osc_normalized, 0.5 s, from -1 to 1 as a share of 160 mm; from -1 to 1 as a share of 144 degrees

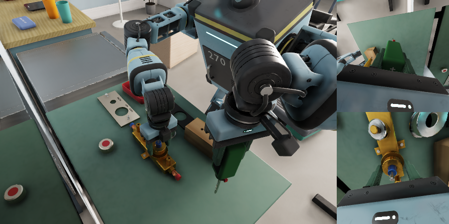R 500 78 907, 1 -1 -100, -100 4 -1, 60. L 499 327 1137, -1 0 -100, 93 -37 -1, 42. Base. Camera 767 456 1517, -45 -56 -69, -79 61 2

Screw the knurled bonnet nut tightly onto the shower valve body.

[-0.001, -0.003, 0.004, -0.002, 0.003, 0.205, -0.09, 0.000, 0.000, 0.000, 0.000, 0.000, 0.000, 0.46, 0.000, 0.000, 0.000]
